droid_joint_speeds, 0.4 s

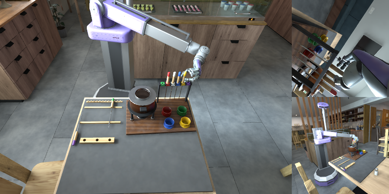R joints -75 78 278 -77 -91 16, 442 618 231, 54 -82 -20, 82 56 -8, 26, tips 15 27 122, 24 68 123, 6 68 123, -9 32 78, -18 32 70. Torso joints 697. Base. Camera 1221 511 841, -68 -11 -72, -18 98 3

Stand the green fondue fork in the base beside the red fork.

[-0.06, 0.06, 0.031, 0.01, -0.07, -0.04, 0.72, 0.000, 0.000, 0.000, 0.000, 0.000, 0.000, 0.000, 0.000, 0.000, 0.000, 0.000, 0.000, 0.000, 0.000, 0.000, 0.000, 0.000, 0.000, 0.000]
